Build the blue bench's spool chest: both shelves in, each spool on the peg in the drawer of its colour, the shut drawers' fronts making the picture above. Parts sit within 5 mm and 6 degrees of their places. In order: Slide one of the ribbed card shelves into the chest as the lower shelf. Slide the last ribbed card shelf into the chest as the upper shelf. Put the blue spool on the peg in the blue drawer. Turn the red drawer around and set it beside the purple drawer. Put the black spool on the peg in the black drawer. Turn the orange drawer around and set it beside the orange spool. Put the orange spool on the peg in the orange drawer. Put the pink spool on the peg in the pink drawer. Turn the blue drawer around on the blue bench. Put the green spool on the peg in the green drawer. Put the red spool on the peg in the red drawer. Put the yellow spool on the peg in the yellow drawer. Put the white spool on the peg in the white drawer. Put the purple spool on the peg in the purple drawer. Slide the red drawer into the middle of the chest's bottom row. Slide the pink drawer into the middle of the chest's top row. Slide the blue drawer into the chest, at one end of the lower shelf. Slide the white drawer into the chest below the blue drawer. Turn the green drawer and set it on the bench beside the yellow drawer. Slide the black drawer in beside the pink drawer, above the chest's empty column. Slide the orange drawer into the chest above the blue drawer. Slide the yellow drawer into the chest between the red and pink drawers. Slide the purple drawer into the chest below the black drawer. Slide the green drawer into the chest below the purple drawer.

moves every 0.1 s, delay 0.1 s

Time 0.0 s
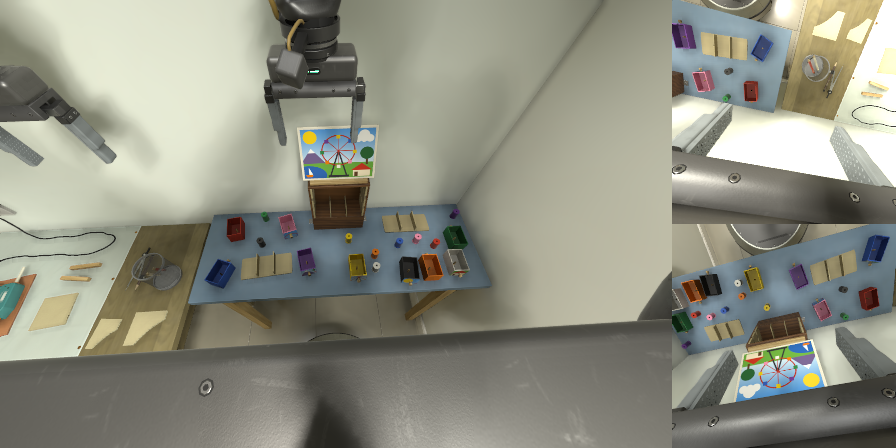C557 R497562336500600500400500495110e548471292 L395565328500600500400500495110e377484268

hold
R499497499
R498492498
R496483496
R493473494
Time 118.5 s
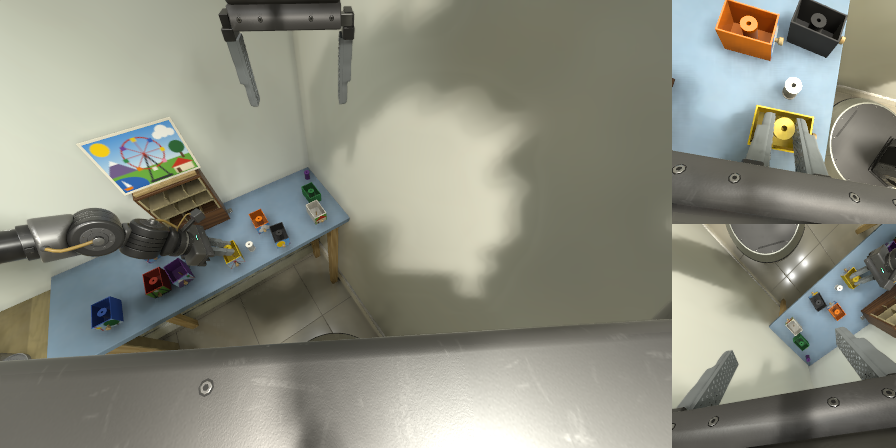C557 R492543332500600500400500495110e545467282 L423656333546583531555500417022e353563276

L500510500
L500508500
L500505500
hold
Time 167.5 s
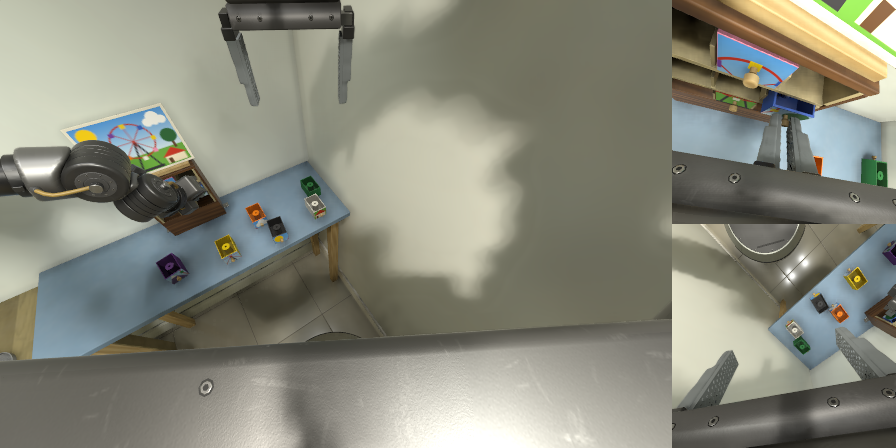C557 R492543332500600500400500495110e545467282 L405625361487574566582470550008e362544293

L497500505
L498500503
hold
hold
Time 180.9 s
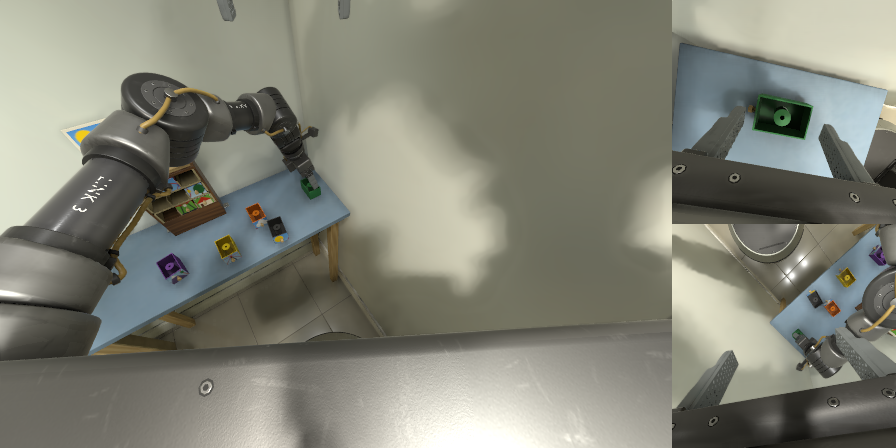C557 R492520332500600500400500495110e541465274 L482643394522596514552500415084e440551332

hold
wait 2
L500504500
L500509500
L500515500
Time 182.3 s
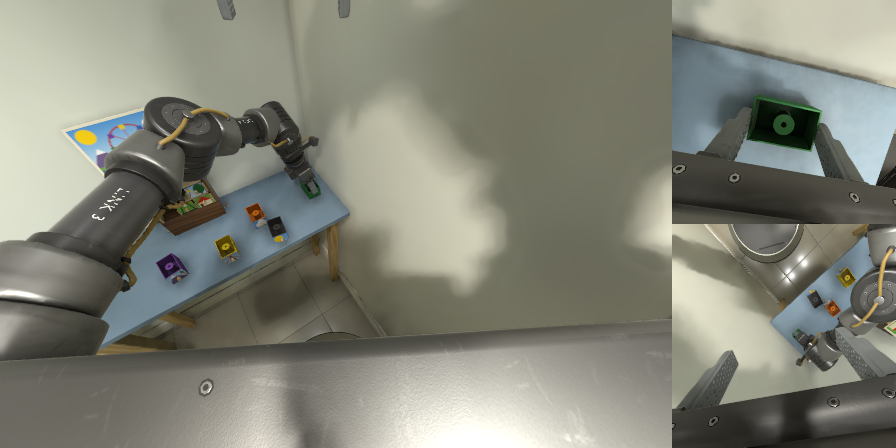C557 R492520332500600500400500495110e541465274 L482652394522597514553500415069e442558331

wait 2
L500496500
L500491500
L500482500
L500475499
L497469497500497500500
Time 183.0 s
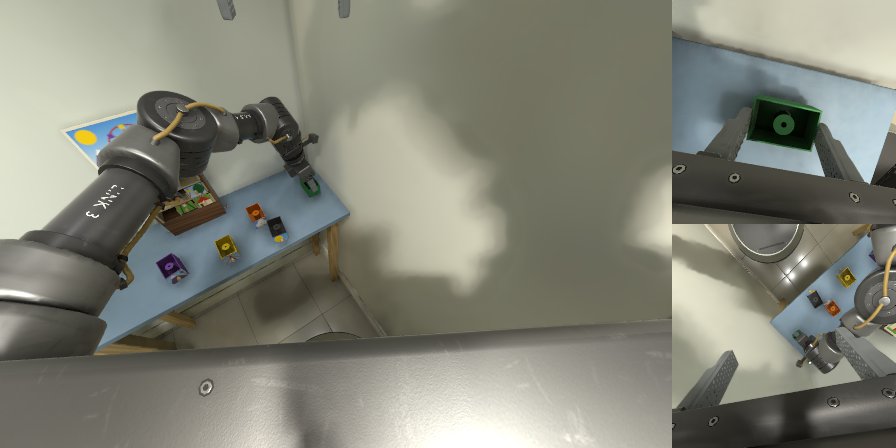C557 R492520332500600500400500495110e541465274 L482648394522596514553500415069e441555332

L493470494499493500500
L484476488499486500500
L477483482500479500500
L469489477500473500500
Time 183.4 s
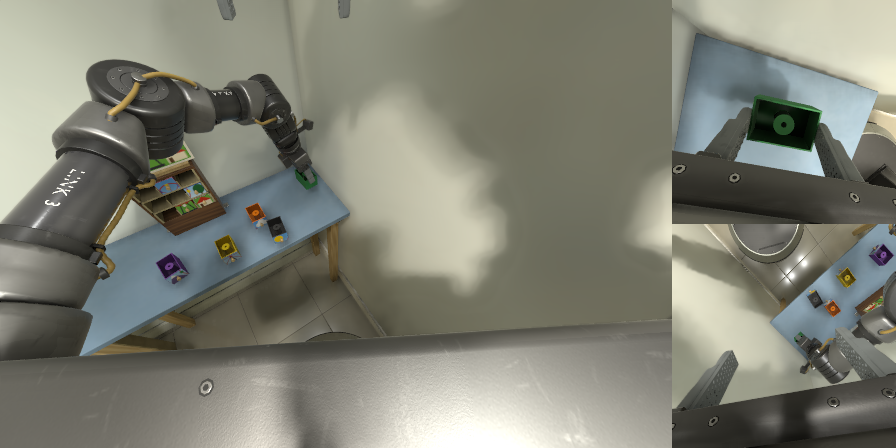C557 R492520332500600500400500495110e541465274 L478636392520597516562500422069e432546332

L465493474500470500500
L463495472500468500500
L464495472500468500500
L464496472499468500500
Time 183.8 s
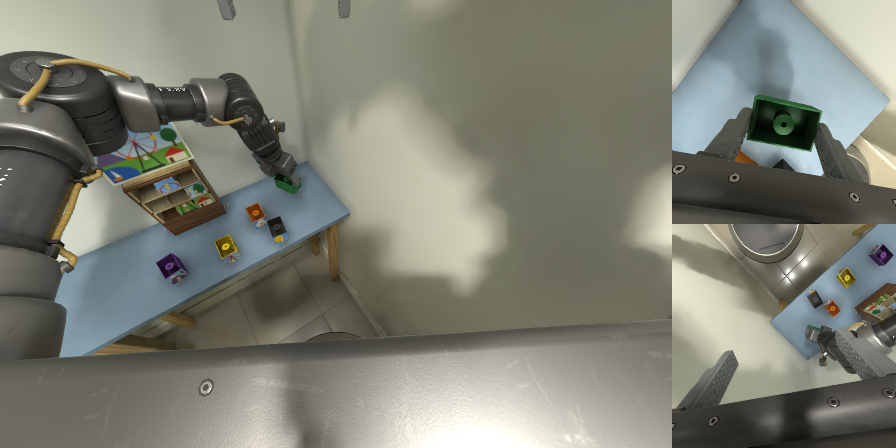C557 R492520332500600500400500495110e541465274 L462632380510596525592500460069e409542327

L464496471499467500500e473495489
L463495471499467500500e476493489
L463495471499468500500e478494489
L463496470499467500500e481490489
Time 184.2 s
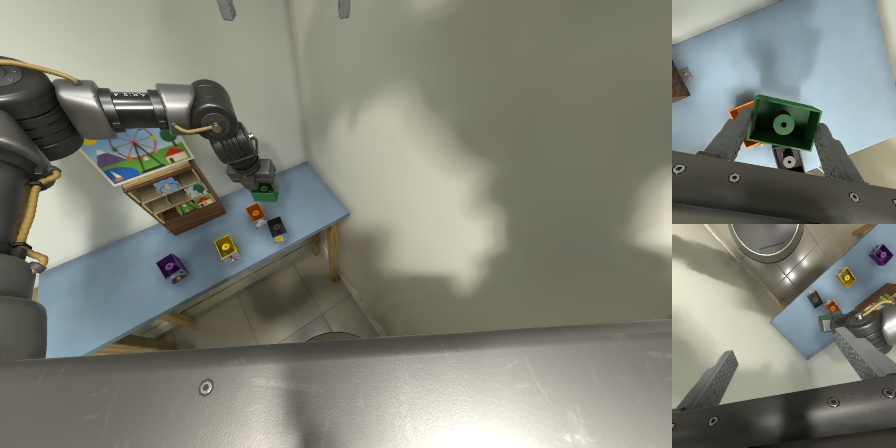C557 R492520332500600500400500495110e541465274 L448630369500596527600500502069e399541323

L464496471500467500500e486485490
L465498472499467500500e489484491
L467502475499468500500e492489493
L472511484499468501500e496501498
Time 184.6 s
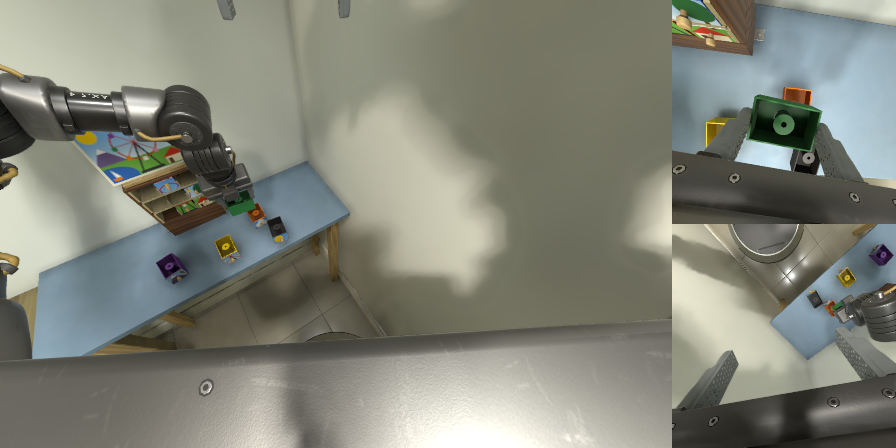C557 R492520332500600500400500495110e541465274 L430628356486597522584499554069e390534317

L477521493499467500500e502511503
L483530503499468500500e508521508
L488535509500471501500e513527511
L492534509500477501500
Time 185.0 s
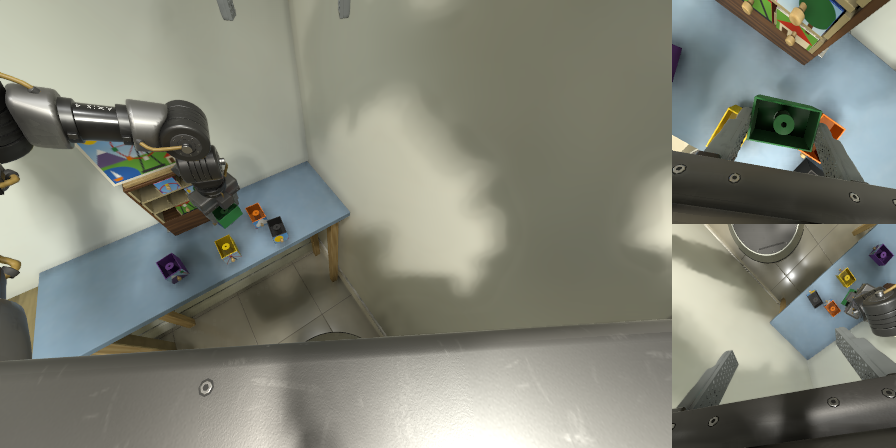C557 R492520332500600500400500495110e541465274 L422636353479597514555500584069e391539319

L495528507500484500500
L497519503500491500500
L499510501
L500504500
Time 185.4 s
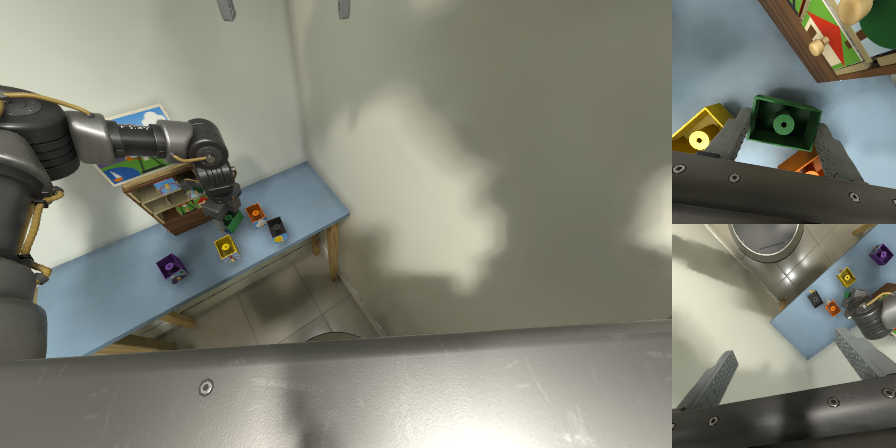C557 R492520332500600500400500495110e541465274 L419649356475597507531501595069e396550322

L501501500501500500500
hold
L500499500
hold
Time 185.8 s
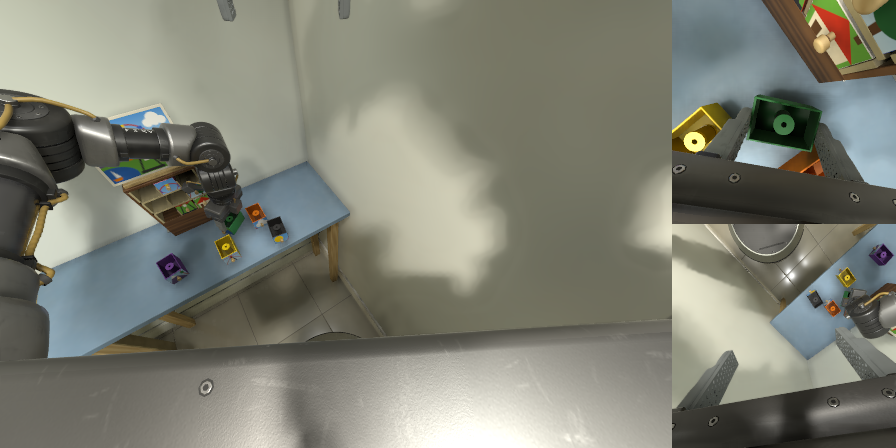C557 R492520332500600500400500495110e541465274 L419650356475596508530500595069e396550322

hold
hold
hold
L499499500
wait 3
L501502500
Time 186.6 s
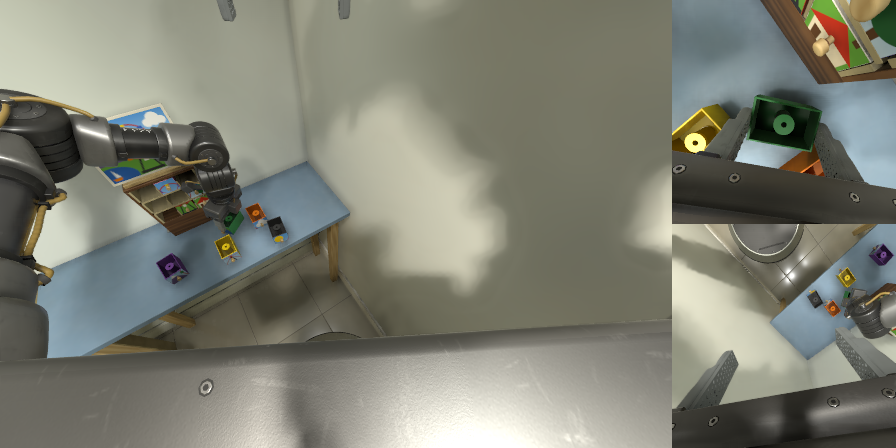C557 R492520332500600500400500495110e541465274 L419650356475596508530500595069e395550322

L502504500
L501505499
L501504499
hold
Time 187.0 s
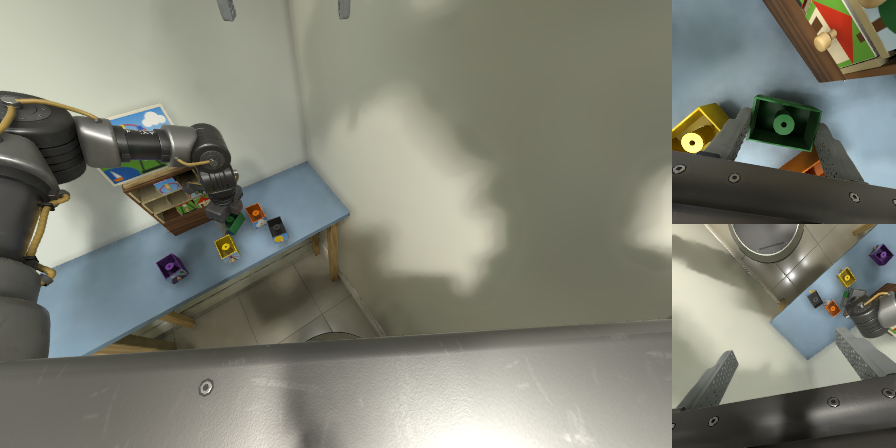C557 R492520332500600500400500495110e541465274 L419651356475596508530500595069e396551322

hold
L500500500
hold
L500500500500500500514
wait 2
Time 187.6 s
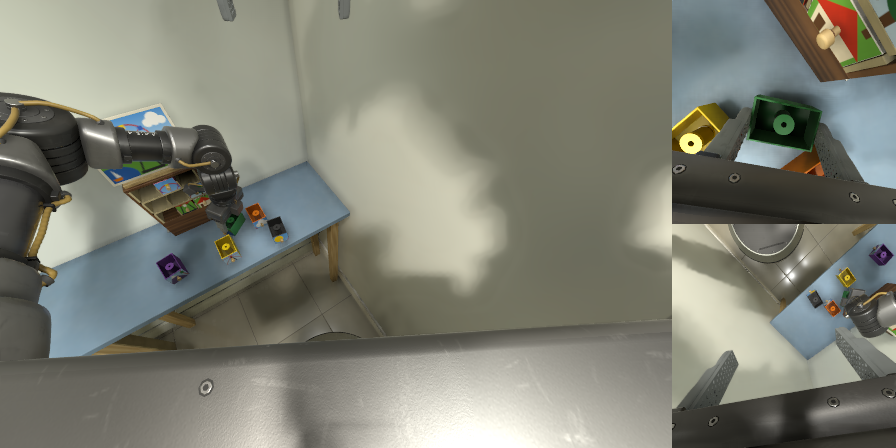C557 R492520332500600500400500495110e541465274 L419652356475597508530500595074e396551322

hold
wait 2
L500497500
L500492500
L500484500
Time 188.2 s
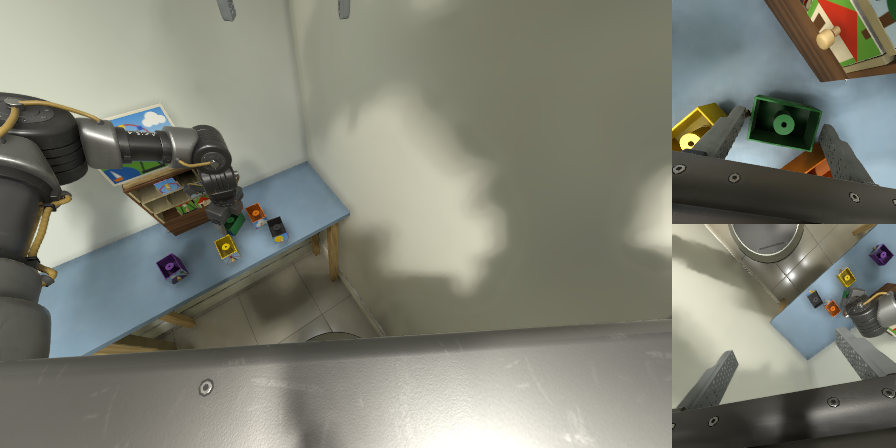C557 R492520332500600500400500495110e541465274 L419651356475596508530500595083e396551322

L500477500
L500472500
L501472499e500475498
L500478500e503475499
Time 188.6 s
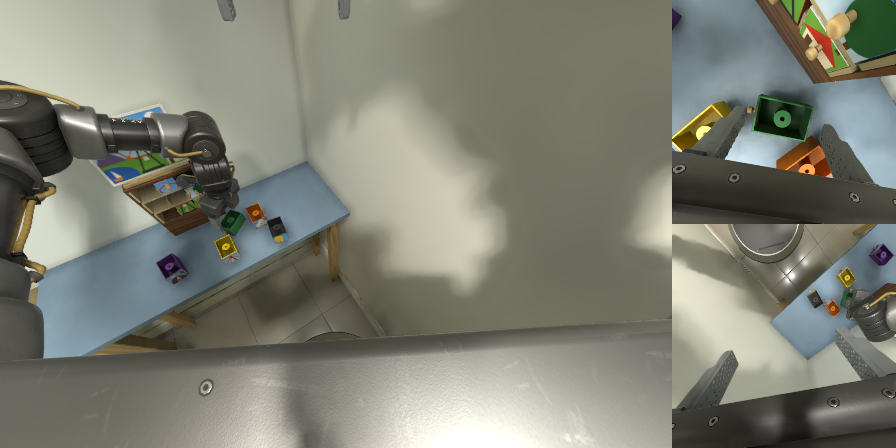C557 R492520332500600500400500495110e541465274 L419642356475597508530500595083e394545321

L500486500e502483499
L500494500e502492500
L500498500
hold
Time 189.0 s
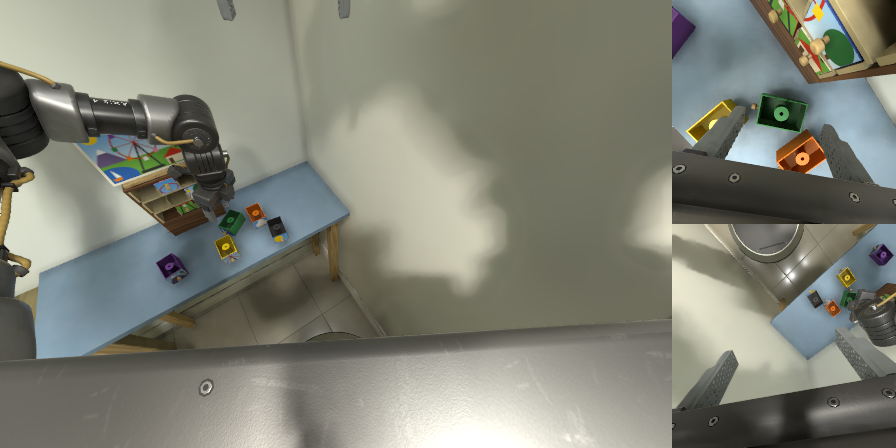C557 R492520332500600500400500495110e541465274 L419636356475596508530500595083e395537321

hold
B499500500
B492500500
B479500500
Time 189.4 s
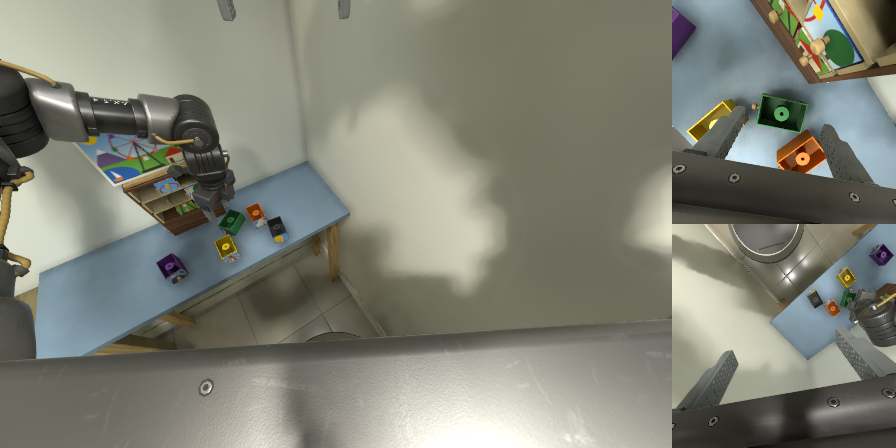C557 R492520332500600500400500495110e541465274 L419636356475597508530500595083e395537320

B465500500
B453500500
B445500500
B442500500
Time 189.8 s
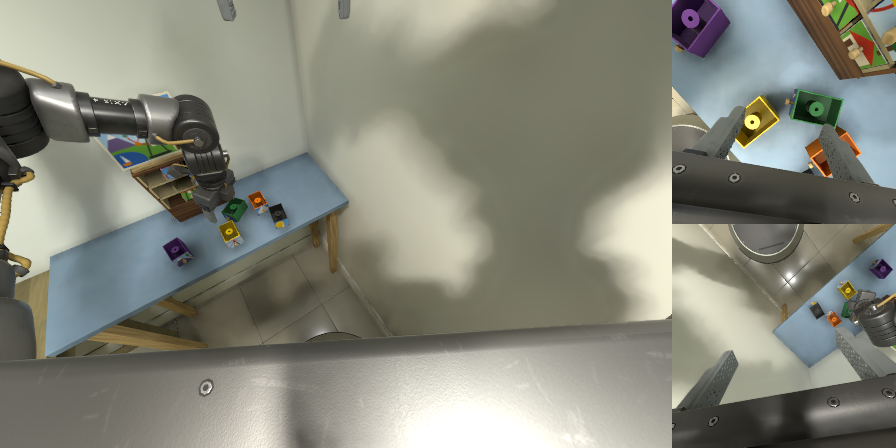C557 R492520332500600500400500495110e541465277 L419636356475597508530500595083e395537323

B443500500
B448500500
B457500500
B468500500
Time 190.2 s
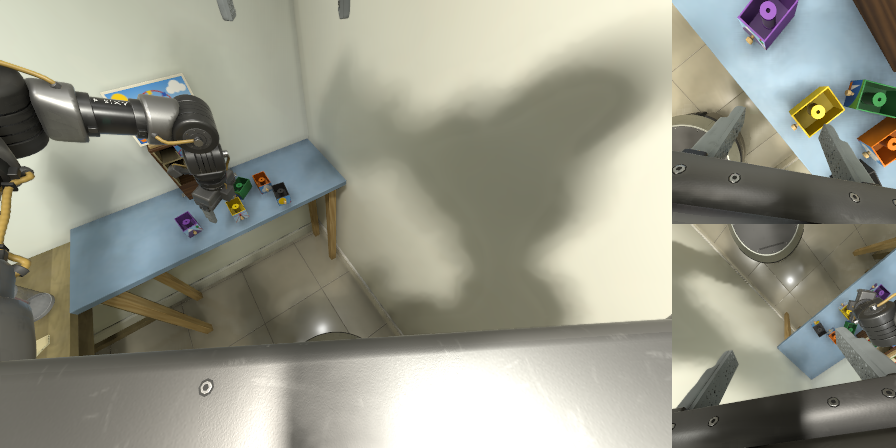C557 R492520332500600500400500495110e541465277 L419635356475596508530500595083e395537324

B483500500
hold
hold
hold
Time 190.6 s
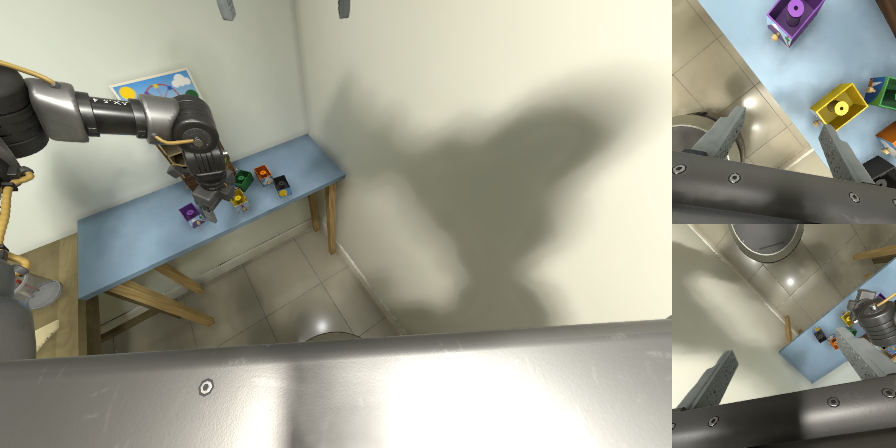C557 R492520332500600500400500495110e541465275 L419635356475596508531500595083e395537321

hold
hold
hold
hold
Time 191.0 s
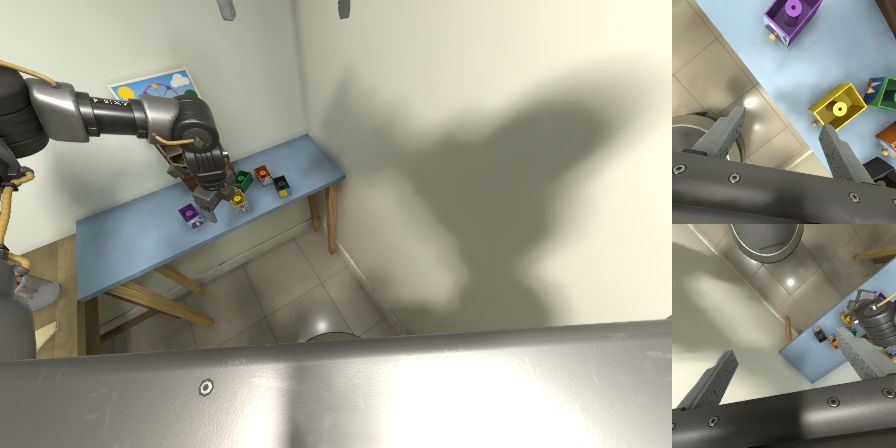C557 R492520332500600500400500495110e541465275 L419635356475596508530500595083e395537321

hold
hold
hold
L505500502501503502496
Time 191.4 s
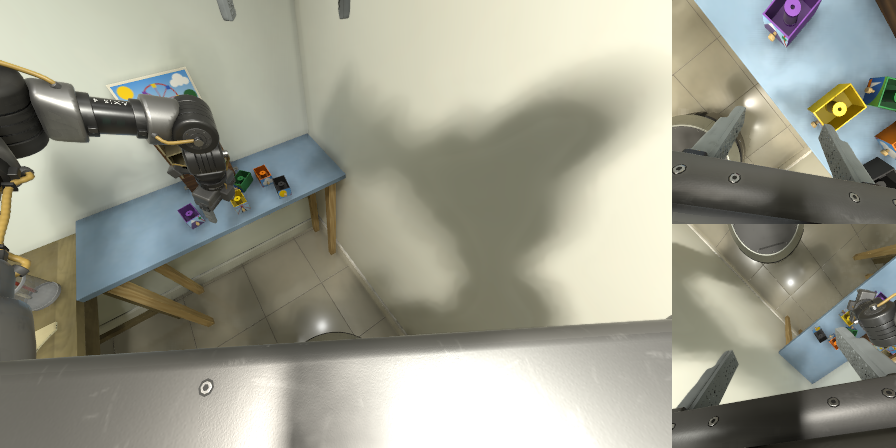C557 R492520332500600500400500495110e541465274 L419636356475597508530500595083e395537320

L512503507502507504484
L523506514503513508500
L533509519504519511478
L542510524507523513500
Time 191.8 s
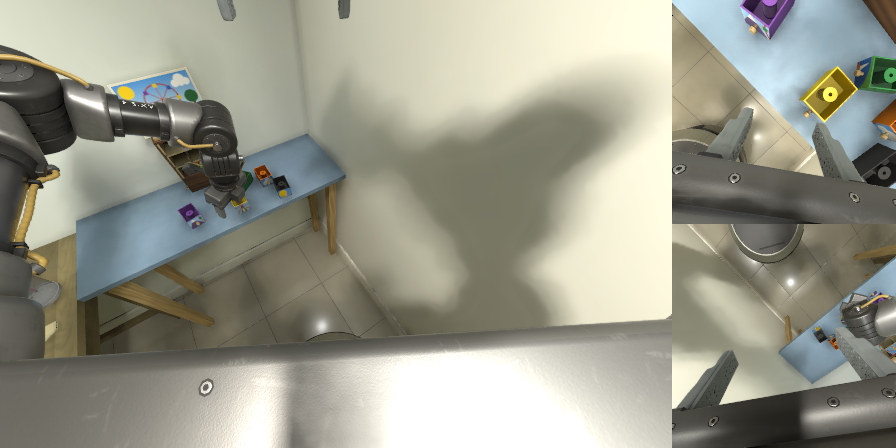C557 R492520332500600500400500495110e541465274 L426638360469594515544500590060e403538324

L546511527510525513485
L548511528511527513500e557512512
L547510527512527512488e554512508
L545509526512525509500
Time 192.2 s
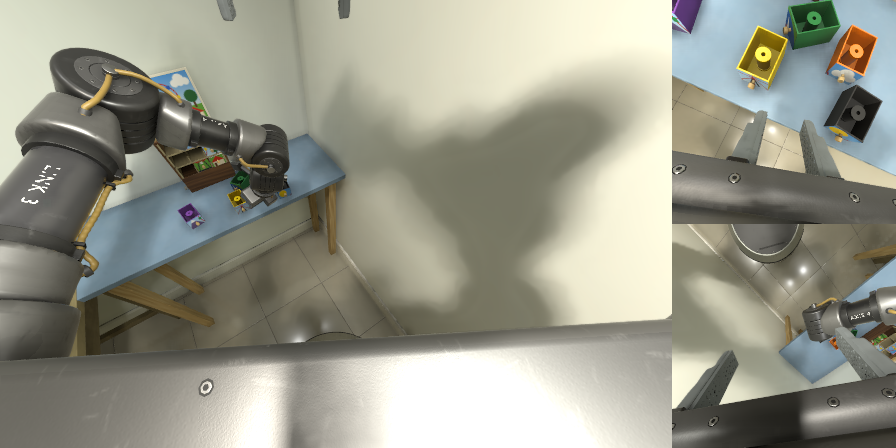C557 R492520332500600500400500495110e541465274 L448643373463581545577501563027e432544332

L541509523512522507496
L529506516509516505500e520514502
L518503510506510503500e505514501
L508501505e498510499
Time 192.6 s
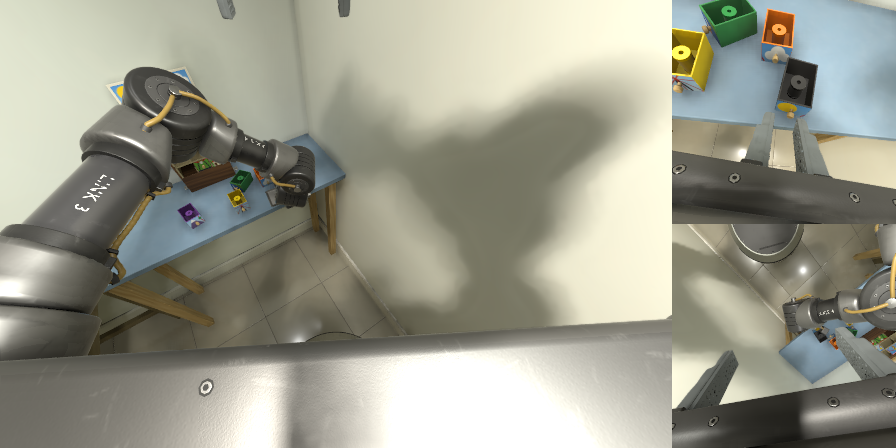C557 R492520332500600500400500495110e541465274 L461645380469572562590501544023e441549332

hold
hold
L500500500
hold
L499503501
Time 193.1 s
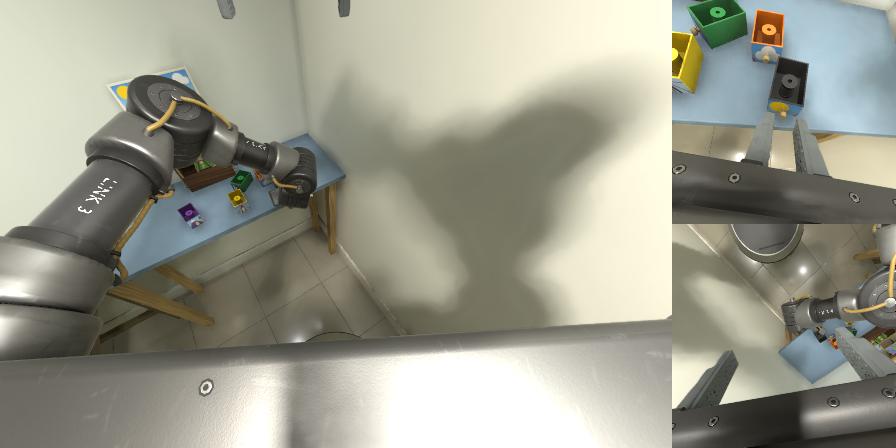C557 R492520332500600500400500495110e541465274 L462645381470571564591500542023e441551332

L498507503
L497512506e494513500
L496515508e489520499
L496515508e489522498
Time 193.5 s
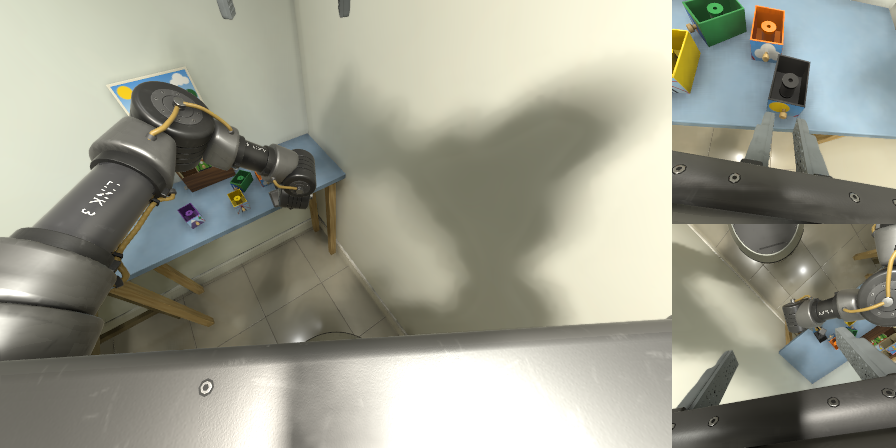C557 R492520332500600500400500495110e541465274 L461650383470571564591500542023e439557332

L497513507e491519498
L497509505e493511499
L498506503501501500484
L500503502
